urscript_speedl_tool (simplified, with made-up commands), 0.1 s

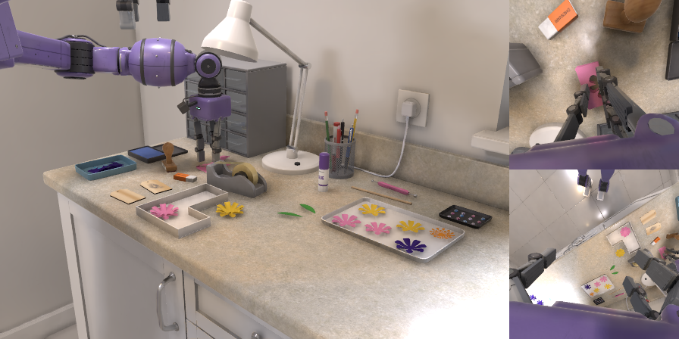R -185 71 867, 0 100 0, 2 0 100, 128. L -121 461 1388, 0 100 0, -68 0 73, 20. Camera 1409, 0 34 94, 100 1 0

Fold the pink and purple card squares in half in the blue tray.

right: speedl(in_tool([0.000, 0.000, 0.000, 0.00, 0.00, 0.00]), a=5)
right: rq_move(0)
left: speedl(in_tool([0.003, -0.013, 0.047, 0.00, 0.00, 0.00]), a=5)
left: rq_move(214)
